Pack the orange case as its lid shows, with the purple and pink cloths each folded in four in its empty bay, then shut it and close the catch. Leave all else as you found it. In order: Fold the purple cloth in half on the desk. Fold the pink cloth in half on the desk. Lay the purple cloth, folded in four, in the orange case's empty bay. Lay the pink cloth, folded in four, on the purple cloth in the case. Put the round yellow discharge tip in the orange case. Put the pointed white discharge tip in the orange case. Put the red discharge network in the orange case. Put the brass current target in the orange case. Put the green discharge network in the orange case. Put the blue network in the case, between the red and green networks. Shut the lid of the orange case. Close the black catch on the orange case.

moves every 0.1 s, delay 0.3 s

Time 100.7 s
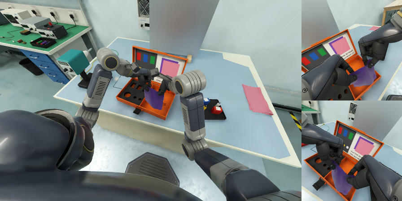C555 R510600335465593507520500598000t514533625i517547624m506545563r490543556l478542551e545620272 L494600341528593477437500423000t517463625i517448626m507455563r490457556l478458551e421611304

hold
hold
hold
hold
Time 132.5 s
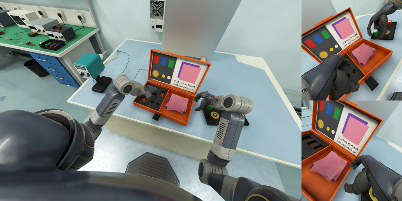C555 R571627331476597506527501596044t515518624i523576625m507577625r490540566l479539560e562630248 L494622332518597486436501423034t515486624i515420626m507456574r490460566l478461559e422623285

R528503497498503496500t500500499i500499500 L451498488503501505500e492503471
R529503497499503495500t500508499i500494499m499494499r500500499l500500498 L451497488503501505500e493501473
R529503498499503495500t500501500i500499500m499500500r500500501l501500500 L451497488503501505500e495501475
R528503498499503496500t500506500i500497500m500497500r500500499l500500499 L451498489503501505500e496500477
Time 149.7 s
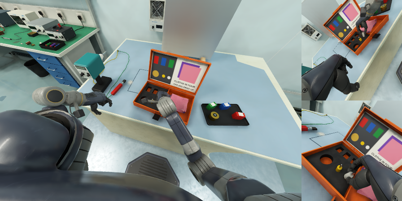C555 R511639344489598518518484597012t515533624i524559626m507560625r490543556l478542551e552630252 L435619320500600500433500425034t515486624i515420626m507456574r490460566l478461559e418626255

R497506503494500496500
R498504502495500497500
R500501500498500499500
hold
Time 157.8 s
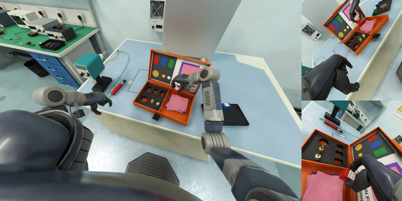C555 R532625366496599510430491571025t515525624i524565625m507565625r490542556l478542551e565615277 L435619320500600500433500425034t515486624i515420626m507456574r490460566l478461559e418626255

R451500518502487501500
R451500518502487500500
R453503518502488500500
R460514516502490500500
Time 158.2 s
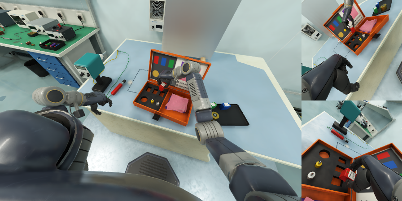C555 R510625374494599511417489555025t515525624i524565625m507565625r490542556l478542551e557606287 L435619320500600500433500425034t515486624i515420626m507456574r490460566l478461559e418626255

R471523512502492500500t503515497i499492498r500501499
R485522506
R496515502501499501500
R501509500
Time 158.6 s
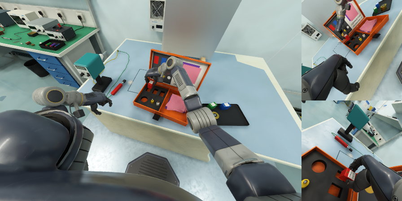C555 R495632381493599512410488542025t516525624i524565626m507565625r490543556l478542551e547596294 L435619320500600500433500425034t515486624i515420626m507456574r490460566l478461559e418626254

R501506499
R501504499
hold
hold
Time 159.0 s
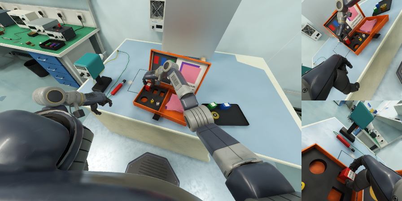C555 R494636381492599512410487542025t517525625i524565626m507565625r490543556l478542551e545596294 L435619320500600500433500425034t515486624i515420626m507456574r490460566l478461559e418626254

Rt500515496
hold
R500500499
hold
R500502499500499499500
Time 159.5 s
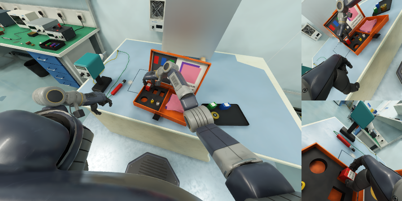C555 R494636381492599512410487542025t516525624i524565626m507565625r490543556l478542551e546596294 L435619320500600500433500425034t515486624i515420626m507456574r490460566l478461559e418626255

R501503499500498499500
R502504497
R502504496
R501504497500500499500
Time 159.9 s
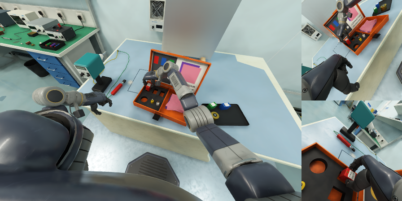C555 R494637381492599512410488541025t516525624i524565626m507565625r490543556l478542551e545595294 L435619320500600500433500425034t515486624i515420626m507456574r490460566l478461559e418626255

R500503499499500499500
R499506502496500498500
R499506503495500497500
R499504501497500497500
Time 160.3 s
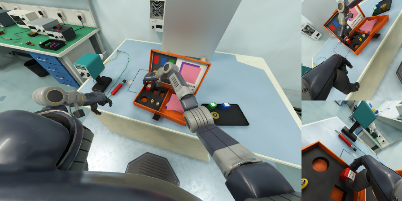C555 R495638381493599512409489540025t516525624i524565626m507565625r490543556l478542551e545596294 L435619320500600500433500425034t515486624i515420626m507456574r490460566l478461559e418626255

hold
hold
hold
R500506501498500499500t501511497i499494498m499495498
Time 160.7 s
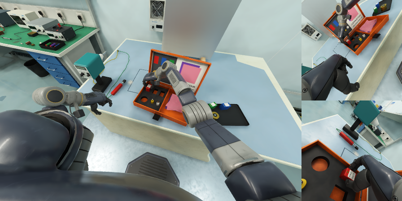C555 R494640381497600506409494541025t516525624i524565626m507565625r490543556l478542551e542590297 L435619320500600500433500425034t515486624i515420626m507456574r490460566l478461559e418626254

R500510501497500498500t500504499i500498499m500498499
R499507500498499498500t500499500i500501500m500501500
R500503499t500498500i500502500m500503500
Rt500498500i500504500m500505500
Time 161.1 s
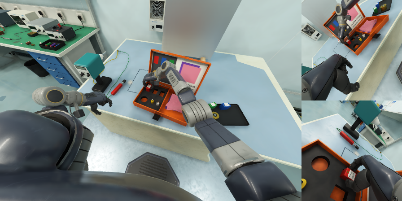C555 R494642382498600504409496541026t516524624i524565625m506565625r490543556l478542551e540585298 L435619320500600500433500425034t515486624i515420626m507456574r490460566l478461559e418626254

R501500498499501500500t500497500i500505500m500506501
R503487497499502500500t500490500i500513500m500517501r500498504l500498504
R506472496500502500500t499485500i500518500m500526500r500499503l500499503
R511469493500504500500t499489500i500514500m500516500r500498507l501498506
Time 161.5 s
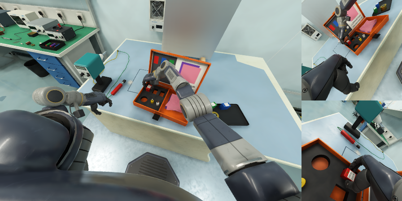C555 R494642382498600504409497540031t516521624i524568625m507566624r490543556l478542551e539583299 L435619320500600500433500425034t515486624i515420626m507456574r490460566l478461559e418626255

R521482487500509500500m500506500r500499504l500500503
R530494482499513500500m500498500l500500503
R536499479499515500500r500500502l500500502
R539500477500517500500
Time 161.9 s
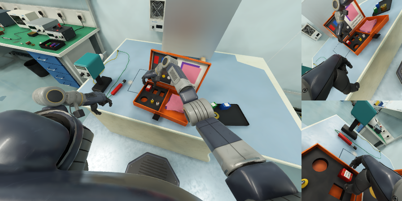C555 R499631379499600504412497548065t515508625i524586626m507588625r490540562l478540556e547594295 L435619320500600500433500425034t515486624i515420626m507456574r490460566l478461559e418626255

R541501476500518500500r500500502
R542500476499518500500r500500502l501500501
R543500476499518500500e518523474
R543501476499518500500l500499501
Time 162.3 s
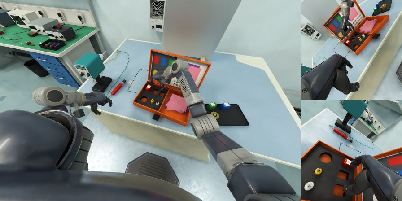C555 R516631369499600503427497569064t515507625i524586626m507587625r490540564l478540558e558610284 L435619320500600500433500425034t515486624i515420626m507456574r490460566l478461559e418626255

R543501476499518500500l500499501
R543501476499518500500
R543501476499518500500
R543501477499518500500
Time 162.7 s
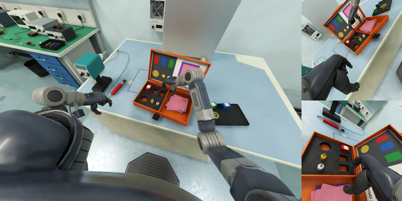C555 R535631359499600502449498586064t515507625i524586626m507587625r490540566l479539560e564619271 L435619320500600500433500425034t515486624i515420626m507456574r490460566l478461559e417626255

R543501477500518499500
R543501476500518499500
R542501476499518500500
R542501477499518500500
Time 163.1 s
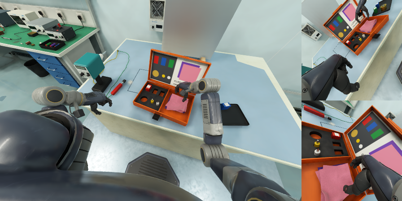C555 R554631349500600502475498597064t515507625i524586626m507587625r490540566l479539560e565625260 L435619320500600500433500425034t515486624i515420626m507456574r490460566l478461559e417626255

R542501477499518500500
R543501476499518500500
R543501476499518500500
R542501476499518500500
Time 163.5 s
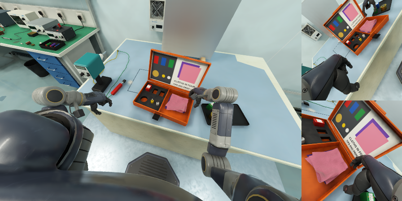C555 R573631338500600501503499600064t515507625i524586626m507587625r490540566l479539560e565629252 L435619320500600500433500425034t515486624i515420626m507456574r490460566l478461559e417626255

R542501476499519500500
R542501477499519499500
R531501483500513499500
R514501492500505500500
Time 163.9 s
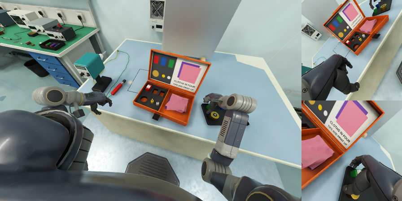C555 R592631328500600500531500595064t515507625i524586626m507587625r490540566l479539560e565630247 L435619320500600500433500425034t515486624i515420626m507456574r490460566l478461559e417626255

hold
hold
hold
hold
